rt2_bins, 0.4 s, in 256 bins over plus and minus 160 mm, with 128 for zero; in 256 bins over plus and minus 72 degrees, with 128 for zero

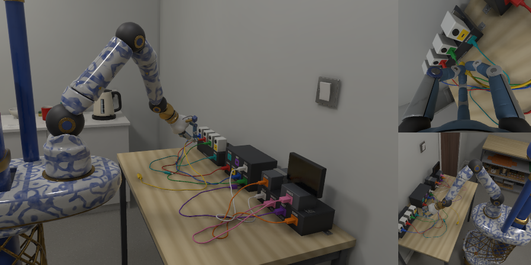R 590 224 130, 72 15 -68, -66 -15 -73, 5, tips 0 -6 142, 12 2 144, -12 2 144. Base. Camera 59 -1050 547, 38 88 -27, 92 -39 4

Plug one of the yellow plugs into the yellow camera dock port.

0 136 147 132 128 128 112 255 128 128 128 128 128 128 129 129 128 128 128 128
